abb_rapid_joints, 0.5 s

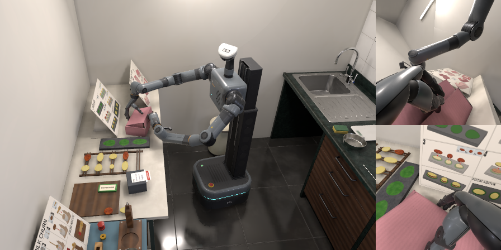R joints 51 42 -38 74 67 -75 55, 693 -192 93, -29 50 -82, 88 -21 -44, 96, tips 18 -16 121, 28 99 125, 6 105 125, -18 107 121. L joints 43 27 -64 69 -11 40 60, 567 -129 97, 10 -81 -58, -8 58 -81, 0, tips 17 -40 123, 24 -51 125, 6 -50 124, -13 -48 120. Torso joints 590. Base. Camera 883 1717 1475, -24 -75 -61, -96 29 3
T_ROB_R: MoveAbsJ [50.7,42.2,-37.7,73.9,66.5,-74.8,55.0], vmax, fine, tool0;
T_ROB_R: g_MoveTo 96.0;
T_ROB_R: Set_thumb [17.8,-16.3,120.7];
T_ROB_R: Set_index [28.3,98.8,125.0];
T_ROB_R: Set_middle [5.6,104.8,125.0];
T_ROB_R: Set_ring [-18.0,106.9,121.1];
T_ROB_L: MoveAbsJ [43.3,27.1,-63.8,68.8,-10.9,39.6,60.2], vmax, fine, tool0;
T_ROB_L: g_MoveTo 0.0;
T_ROB_L: Set_thumb [16.6,-40.0,123.0];
T_ROB_L: Set_index [23.9,-51.4,124.6];
T_ROB_L: Set_middle [5.6,-49.9,124.3];
T_ROB_L: Set_ring [-12.7,-48.0,119.8];
Set_torso [590.0];
Set_base [0.0,0.0,0.0];

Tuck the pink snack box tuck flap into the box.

T_ROB_R: MoveAbsJ [46.9,44.0,-38.3,80.3,61.0,-70.4,57.4], vmax, fine, tool0;
T_ROB_R: g_MoveTo 81.4;
T_ROB_R: Set_thumb [16.5,-9.4,122.6];
T_ROB_R: Set_index [27.4,89.3,127.0];
T_ROB_R: Set_middle [5.6,106.6,125.0];
T_ROB_R: Set_ring [-18.1,106.7,121.1];
T_ROB_L: MoveAbsJ [41.9,29.5,-63.3,72.7,-11.5,38.5,60.8], vmax, fine, tool0;
T_ROB_L: Set_thumb [17.4,-42.9,122.5];
T_ROB_L: Set_index [23.8,-48.3,123.8];
T_ROB_L: Set_middle [5.6,-49.0,123.3];
T_ROB_L: Set_ring [-13.0,-50.5,120.9];
